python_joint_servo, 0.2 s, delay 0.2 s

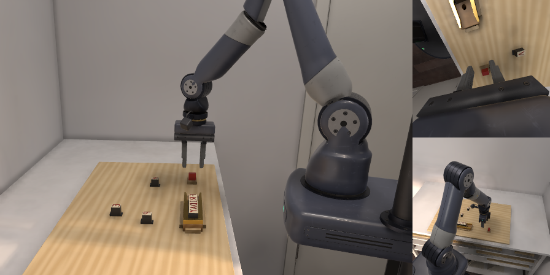R joints 9 36 104 1 40 -116, 442 -59 900, 1 1 -100, 96 28 1, 38. Torso joints 529. Base. Camera 188 870 1269, 22 -93 -29, -97 -24 4
arm.servo_j([0.159, 0.620, 1.811, 0.016, 0.701, -2.030])
arm.gripper.move(0.038)
torso.move(0.529)
base.move(0.000, 0.000, 0.000)

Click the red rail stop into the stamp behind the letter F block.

arm.servo_j([0.266, 0.703, 1.733, 0.007, 0.695, -2.131])
